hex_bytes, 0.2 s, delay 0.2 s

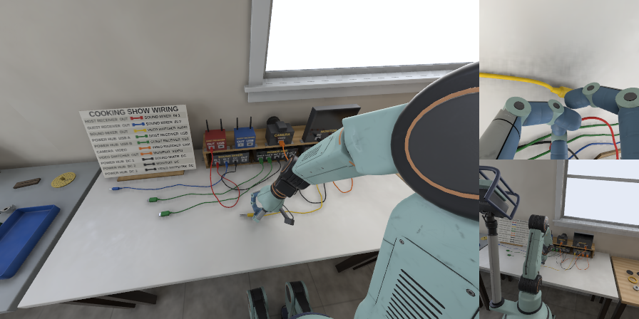R 65 574 286, -39 92 -2, -92 -39 -4, 14, tips 0 15 119, 13 8 133, -13 8 133. Base. Head -8 45. Camera 596, 0 71 71, 100 0 0

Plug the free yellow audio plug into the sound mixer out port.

800800800800800800D8E8008187D9800800800800800800800800800800800
